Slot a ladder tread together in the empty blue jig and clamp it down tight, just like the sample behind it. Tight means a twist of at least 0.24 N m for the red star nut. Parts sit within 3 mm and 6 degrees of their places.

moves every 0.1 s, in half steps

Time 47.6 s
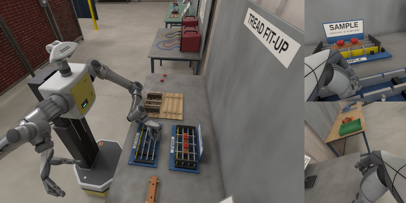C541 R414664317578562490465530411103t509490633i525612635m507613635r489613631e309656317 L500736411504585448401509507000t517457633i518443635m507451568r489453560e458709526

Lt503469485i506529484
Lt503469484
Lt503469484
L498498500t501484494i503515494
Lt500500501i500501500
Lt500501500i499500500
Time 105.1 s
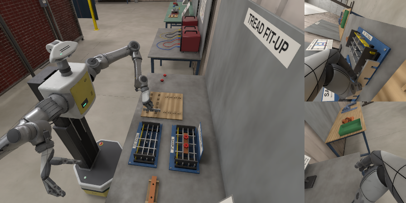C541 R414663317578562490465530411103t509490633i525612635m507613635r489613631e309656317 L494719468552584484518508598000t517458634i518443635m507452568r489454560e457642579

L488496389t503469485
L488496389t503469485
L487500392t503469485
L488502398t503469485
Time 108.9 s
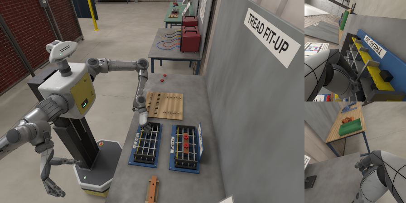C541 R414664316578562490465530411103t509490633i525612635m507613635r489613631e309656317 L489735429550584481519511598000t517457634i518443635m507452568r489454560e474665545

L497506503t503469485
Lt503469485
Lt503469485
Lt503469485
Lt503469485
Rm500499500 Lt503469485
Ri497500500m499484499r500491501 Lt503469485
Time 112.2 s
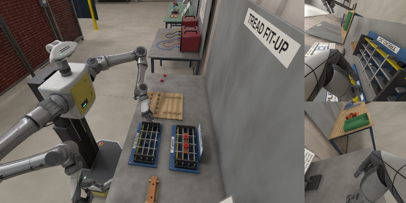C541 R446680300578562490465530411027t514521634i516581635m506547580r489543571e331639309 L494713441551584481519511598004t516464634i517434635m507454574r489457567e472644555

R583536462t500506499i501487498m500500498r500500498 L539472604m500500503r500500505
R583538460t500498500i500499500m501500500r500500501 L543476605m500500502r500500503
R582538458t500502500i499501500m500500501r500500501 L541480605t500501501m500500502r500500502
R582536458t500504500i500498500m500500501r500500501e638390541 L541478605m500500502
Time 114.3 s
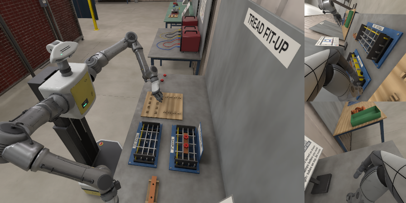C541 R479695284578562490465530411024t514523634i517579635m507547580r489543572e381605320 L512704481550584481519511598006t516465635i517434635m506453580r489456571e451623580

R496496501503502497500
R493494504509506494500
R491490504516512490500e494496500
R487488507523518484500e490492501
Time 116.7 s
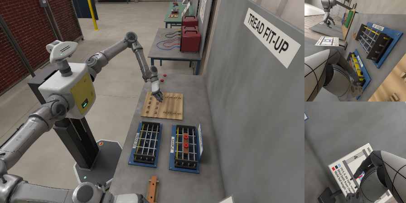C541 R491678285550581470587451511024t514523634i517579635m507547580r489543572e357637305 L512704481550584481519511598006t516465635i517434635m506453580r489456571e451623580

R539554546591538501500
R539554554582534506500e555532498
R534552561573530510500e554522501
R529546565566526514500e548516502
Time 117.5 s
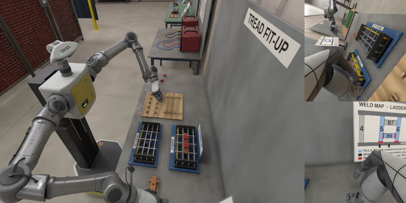C541 R504699310540583539579491439024t514523634i517579635m507547580r489543572e375645305 L512705481550584481519511598006t516465635i517434635m506453580r489456571e451623580

R506510532518506508500e521506503
R501506518512504505500e515504502
Re509500502
hold
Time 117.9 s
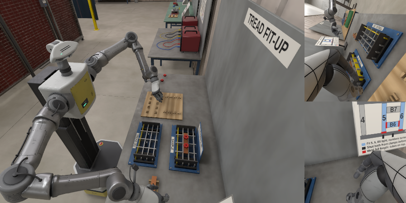C541 R505701315538580547577501436024t514523634i517579635m507547580r489543572e378645305 L512705481550584481519511598006t516465635i517434635m506453580r489456571e451623580

R499496502
hold
hold
R495500505498496500500
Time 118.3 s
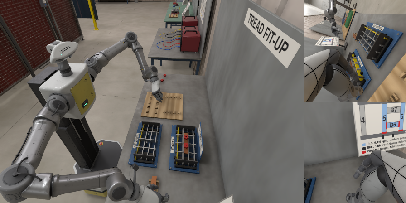C541 R505701315538580546577500436024t514523634i517579635m507547580r489543572e378645305 L512704481550584481519511598006t516465635i517434635m506453580r489456571e451623580

R492502508496492501500
R486508516494484501500
R481514523492476502500
R478520526491470504500
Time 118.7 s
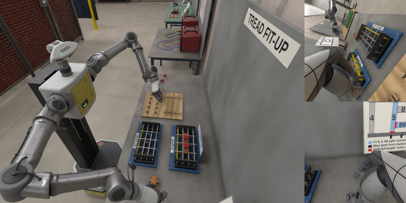C541 R502704319530583547585499448024t514523634i517579635m507547580r489543572e378643305 L512704481550584481519511598006t516465635i517434635m506453580r489456571e451623580

R474524529491466504500
R473528532491464504500
R475534533489464505500
R477540531489466505500
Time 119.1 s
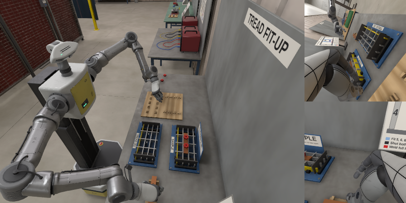C541 R497711325515587547596499472024t514523634i517579635m507547580r489543572e379642305 L512704481550584481519511598006t516465635i517434635m506453580r489456571e451623580

R480544526491472504500
R484550519495480503500
R491554513496488501500
R495554505
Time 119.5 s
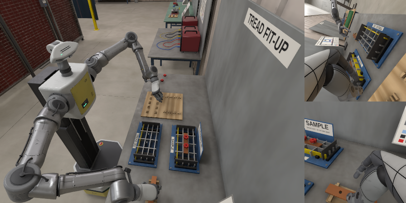C541 R494723328507589545599500485024t514523634i517579635m507547580r489543572e381647306 L512704481550584481519511598006t516465635i517434635m506453580r489456571e451623580

R497552503
R496544501500500500500
R499532502
R499516502
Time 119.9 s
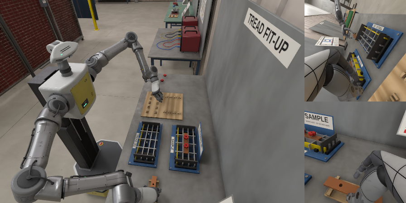C541 R494732329507589545599500485024t514523634i517579635m507547580r489543572e383652306 L512704481550584481519511598006t516465635i517434635m506453580r489456571e451623580

hold
hold
hold
R498508500
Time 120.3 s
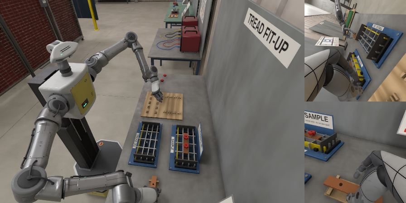C541 R494732329507589545599500485024t514523634i517579635m507547580r489543572e383653306 L512704481550584481519511598006t516465635i517434635m506453580r489456571e451623580

R498520500t501503500 L498498500
R498526500t501506500i500497500
R500522500
R498512500t501505500i500497500
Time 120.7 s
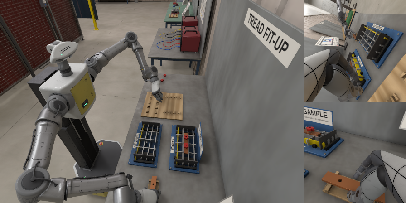C541 R494737328507589545599500485017t515528634i517576635m507547580r489543572e385656306 L512704481550584481519511598006t516465635i517434635m506453580r489456571e451622580

Rt501504500i500497500
Rt501504500i500497500
R499498502t500499500i500497500
Ri500497501
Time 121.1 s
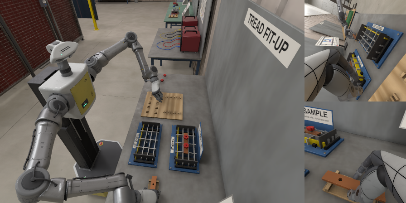C541 R494738328507589545599500485014t515530634i517573635m507547580r489543572e385656306 L512704481550584481519511598006t516465635i517434635m506453580r489456571e451622580

Ri500497501
Ri500495500
Ri500493500
Rt500507499i500492498r500500499
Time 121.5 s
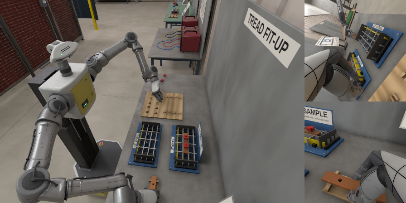C541 R494738328507589545599500485014t515528634i517570636m507547580r489543572e385656306 L512704481550584481519511598006t516465635i517434635m506453580r489456571e451622580

Rt502520494i503481493m500500497r500500497
Rt503532489i505471487
Rt504534486i506468485m500500496r500500497
Rt504534487m500500497r500500497
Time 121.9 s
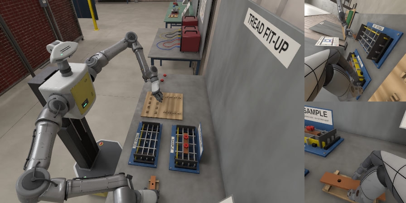C541 R494738328507589545599500485010t515531634i518568635m507547576r489543568e385656306 L512704481550584481519511598006t516465635i517434635m506453580r489456571e451622580

R499494502t504533487i504467485m500500497r500500497
R498484500t504533487m500500497r500500497
R499468502t504534487i506468486m500500497r500501497
R497440513t504534487m500500497r500501497e495466497
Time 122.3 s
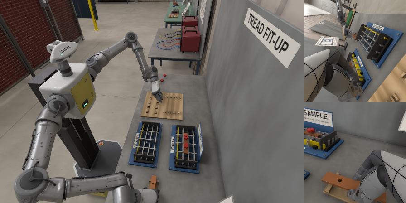C541 R494734328507589545599500485011t515531634i517568635m507547572r489544564e384655306 L512704481550584481519511598006t516465635i517434635m506453580r489456571e451622580

R495420528t504534486m500500497r500501497
R491426560t504534486i506468485m500500497
R488448590t504534486m500501497r500501498
R487474604t503533487
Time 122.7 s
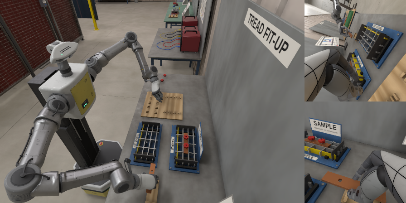C541 R492721343507590544599500485011t515531634i516568635m507548568r489545561e381648305 L512704481550584481519511598006t516465635i517434635m506453580r489456571e451622580

R487490611t503533487m500501499r500502499
R485498613t503533487
R485496613t503533486
R483496612t503533486
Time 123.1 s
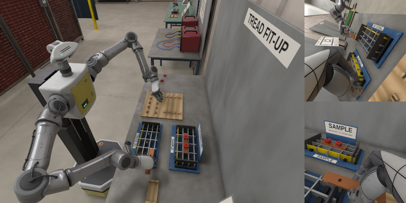C541 R490721366507589544599500484011t515531634i516568635m507548568r489547560e384656306 L512704481550584481519511598006t516465635i517434635m506453580r489456571e451622580

R484496614t503533487
R486498613t503533487
R486496613t503533487e554552527
R485496611t503533487e558550533
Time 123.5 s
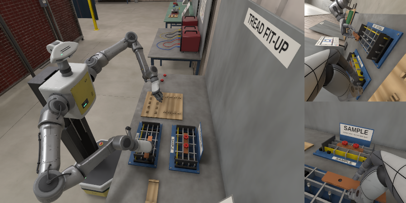C541 R488721390507589544599500484011t515531634i516568635m507548568r489547560e392668310 L512704481550584481519511598006t516465635i517434635m506453580r489456571e451622580

R486498609t503533487e559554537
R486508599502498500500t503533487e556558541
R489518579t503533487e545554540
R492524548t503533487
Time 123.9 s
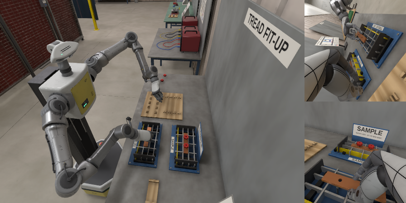C541 R487724410507589545599500485011t515531634i516568635m507548568r489547560e403680318 L512704481550584481519511598006t516465635i517434635m506453580r489456571e451622580

R494524518t503533487
R497514503t503533487
Rt502533487
R498498499t502533487
Rt502533487
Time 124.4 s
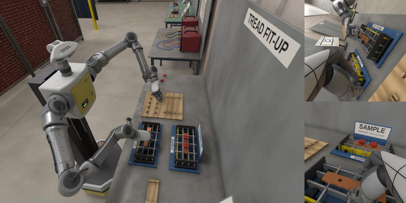C541 R486727411507589545599500485011t515531634i516568635m507548568r489547560e404684320 L512704481550584481519511598006t516465635i517434635m506453580r489456571e451622580

Rt502533487
Rt502533487
R498496499t502533487
Rt502533487i506467485
R498496499t502533487
Rt502533487
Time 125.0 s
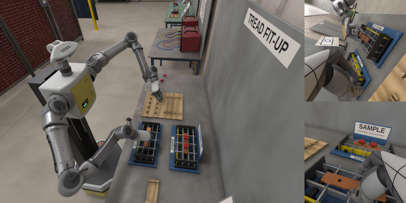C541 R486727410507589545599500485011t515531634i518568636m507548568r489547560e404684320 L512704481550584481519511598006t516465635i517434635m506453580r489456571e451622580

Rt502533487
Rt502533487
R498498499500502502500t503533487
R498500499500506502500t503533487
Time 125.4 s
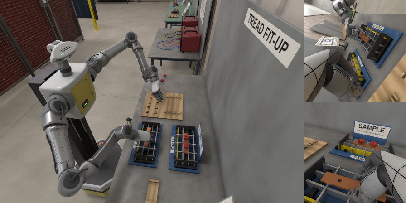C541 R486727410507589545599501484011t515531634i518568636m507548568r489547560e404684320 L512704481550584481519511598006t516465635i517434635m506453580r489456571e451622580

R500502498500508502500t503533487
R498506500t503533487
R498506499t503533487
R498506499t503533487
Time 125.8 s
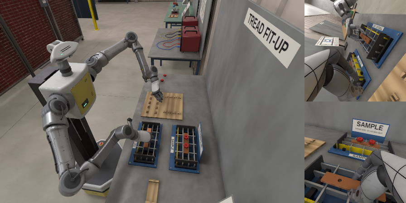C541 R486729410507589545598501481011t515531634i518568636m507548568r489547560e404686320 L512704481550584481519511598006t516465635i517434635m506453580r489456571e451622580

R498506499t503533487
R496508501t503533487
R498508500t503533487
R498506500t503533487
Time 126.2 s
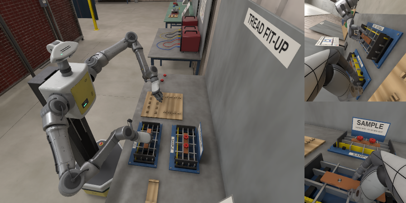C541 R486731410507589545598501481011t515531634i518568636m507548568r489547560e403687321 L512704481550584481519511598006t516465635i517434635m506453580r489456571e451622580

R498506500t503533487
Rt503533487
Rt503533487
Rt503533487
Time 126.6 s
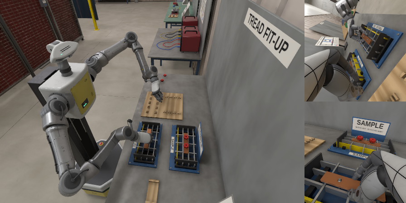C541 R486731410508589545598501481011t515531634i518568636m507548568r489547560e403687321 L512704481550584481519511598006t516465635i517434635m506453580r489456571e451622580

Rt503533487
Rt503533487 Lt500501500i500497501m500500501
Rt503533487 Lt498510502i500486503m500499510
Rt503533486 Lt496526502i502472503m499485537
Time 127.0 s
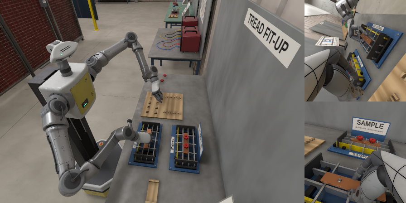C541 R486731410508589545598501481011t515531634i518568636m507548568r489547560e403687321 L512704481550584481519511598018t515472636i517424638m506453588r489456571e451623580

Rt503533486 Lt494534500i505465500m498462550
Rt503533487 Lt495533496i507470496m500440538
Rt503533487 Li506483496m502457515
Rt503533487 Li504492498m502475502
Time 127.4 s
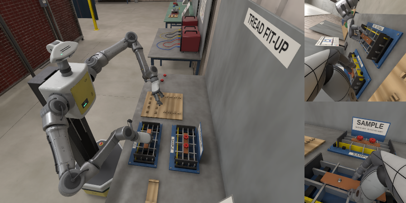C541 R486731410508589545598501481011t515531634i518568636m507548568r489547560e403688321 L512704481550584481519511598099t509508633i524392636m506396635r489456571e451622580

Rt503533487 Lm501489500
Rt503533487
Rt504533487
R498496500t504533487
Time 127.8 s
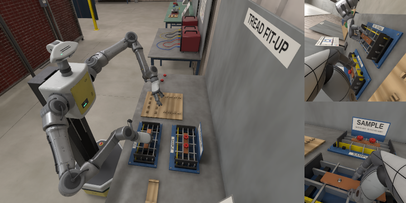C541 R486731410508589545598501481011t515531634i518568636m507548568r489547560e403688321 L512704481550584481519511598104t509510633i526388635m507387635r489456571e451622580

Rt504533487
Rt504533487
Rt504533487
R498498499t503530489i504470487 Lt500497501m500501500
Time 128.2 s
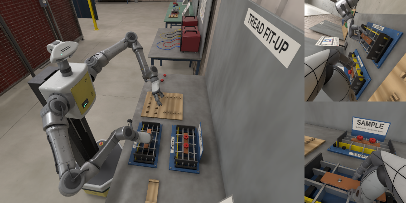C541 R486731410507589545598501481011t515531634i518568636m507548568r489547560e403687321 L512704481550584481519511598104t509510633i526388635m507387635r489456571e451622580

Rt501514496i501486496 L498498509500496500500t501493501i500504500m500504500
Rt500499500i501500500 L499500521499492502500t502490501i500507500m500508500
R498492500i501501500 L499500544497486505500t502489500i500509500m500510500
R498480500 L500500566496476507500t502489500i500509500m500510500
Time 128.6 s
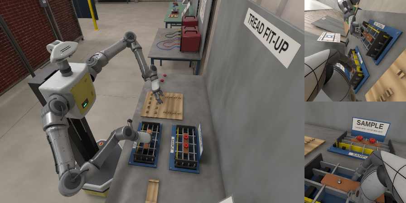C541 R486730410508589545598501481013t515529634i518569636m507548568r489547560e403687321 L512705488549585484511513599084t511497634i526397635m507397635r489456571e448623583

R497454497t500500499i500501500 L502502582494470510500t502490500i500510500m500510500
R497430488t500498500i499504500m500499504r500499503 L504504590492466510500t502490500i500510500m500511500
R500428459500498500500t499495500i499507500m500499506r500497506 L505502592492464510500t502490500i500510500m500511500
R504440425502496500500m500500506r500497507 L504502588495464512500t502489500i500510500m500511500
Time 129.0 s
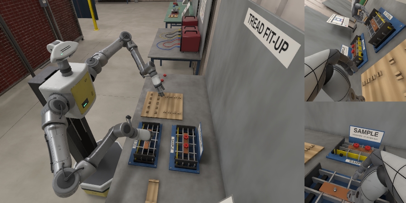C541 R487717404507589545598501482018t515526634i517575636m507547573r489544565e403678317 L514706508545589491484518597058t513484634i526411635m507411635r489456571e437626593

R505458400502494500500i499503500m499500507r500498507e444412452 L503500584495464512500i500510500m500510500
R507472389502494500500m499500506 L502500582495464512500t500498500i500505500m500505500
R507480389502494500500r500500503 L503502584492464510500t500499500i500505500m500504500
R507482391502494500500m500500502 L505504583492464510500t500496499m500503499r500500499
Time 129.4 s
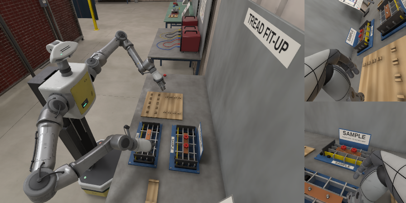C541 R488711381505588547599501487021t514525634i517577636m506547579r489543571e389660308 L515707526539592498457520588044t514479634i526419635m507419635r489456571e426626599

R507480391502496500500 L505504585495462512500t500501500i500501500m500501500r500501500
R507480389502496500500 L504502581495464512500t500501500i500501500
R507482389502496500500 L504502581495464512500t500492499i500505499m500504499r500500499
R507482389502496500500 L504502581495464512500t500499500i500501500m500501500r500499500
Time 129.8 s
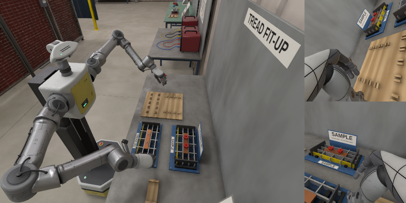C541 R489708357504587549599501490021t514525634i517577636m507547580r489543571e380646305 L516708545530595503433519572036t515475633i526423635m507422635r489457570e419625603

R506482395502496500500 L505502583495464512500i500499500
R504484404500496500500 L505500583494464510500t499504501r500500501
R503486429500496500500 L503502584494464510500
R501492454500496500500 L503502586495464512500i500499500
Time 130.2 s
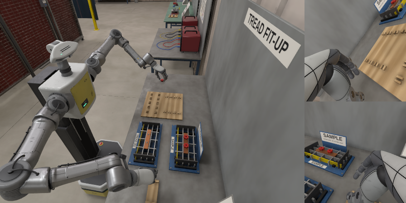C541 R490705339503586550600500493021t514525634i517577636m507547580r489543571e377641305 L518709563520598505415515551042t514478634i526421635m507421635r489457571e414624604

R498496478 L506502587495464512500
R498498492 L505502585495464512500
L504504590495464512500
L505504592495464512500
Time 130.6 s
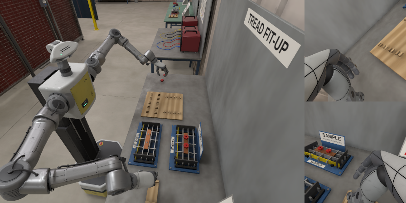C541 R490704337503587550600500494021t514525634i517577636m507547580r489543571e377641305 L519710582510599503404509526042t514478634i526420635m507421635r489457571e412623604

L505510594495464512500
R498498500 L506520596495464512500e523500492
L505530583496468509500e531502490
L504536565498476507500
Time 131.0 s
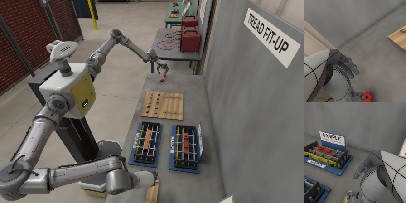C541 R490704337503587550600500494021t514525634i517577636m507547580r489543571e377641305 L520715600501600500400501501042t514478634i526420635m507421635r489457571e415623603

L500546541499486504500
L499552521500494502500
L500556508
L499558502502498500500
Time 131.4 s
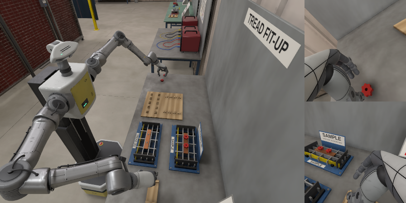C541 R490704337503587550600500494021t514525634i517577636m507547580r489543571e377641305 L521727605499600499400499496042t514478634i526420635m507421635r489457571e421627602

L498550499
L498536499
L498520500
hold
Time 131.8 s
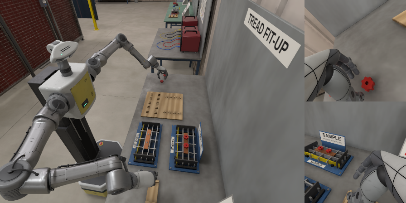C541 R490704337503587550600500494021t514525634i517577636m507547580r489543571e377641305 L521735605499600500400499496042t514478634i526420635m507421635r489457571e424632602

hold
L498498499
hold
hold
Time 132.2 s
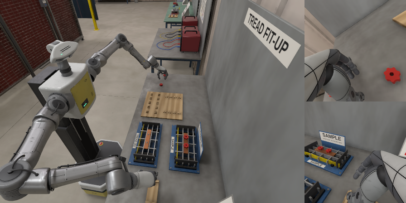C541 R490704337503587550600500494021t514525634i517577636m507547580r489543571e377641305 L521735605500600500400500496042t514478634i526420635m507421635r489457571e424633602

L496498493
L495498481
L493496465
L490496451
